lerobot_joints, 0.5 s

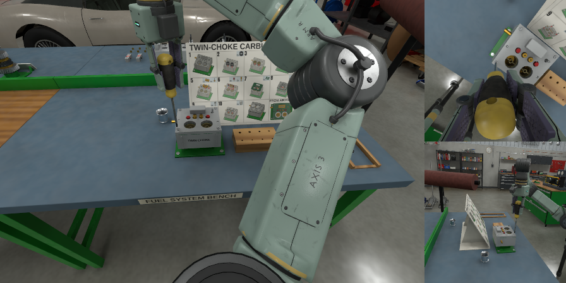R joints 24 118 -62 88 121 -115 -154, 615 208 1131, 0 0 -100, 79 -62 0, 30. Torso joints 602. Base. Head 13 45. Camera 236 18 1334, 69 15 -70, 22 -98 0
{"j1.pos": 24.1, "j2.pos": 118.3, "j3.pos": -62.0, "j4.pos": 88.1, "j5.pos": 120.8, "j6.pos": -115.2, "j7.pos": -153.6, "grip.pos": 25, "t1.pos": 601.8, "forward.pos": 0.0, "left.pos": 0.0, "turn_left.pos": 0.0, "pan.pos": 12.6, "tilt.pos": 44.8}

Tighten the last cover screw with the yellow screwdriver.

{"j1.pos": 25.1, "j2.pos": 117.5, "j3.pos": -62.0, "j4.pos": 90.1, "j5.pos": 120.6, "j6.pos": -114.3, "j7.pos": -151.3, "grip.pos": 19, "t1.pos": 601.7, "forward.pos": 0.0, "left.pos": 0.0, "turn_left.pos": 0.0, "pan.pos": 12.6, "tilt.pos": 44.8}
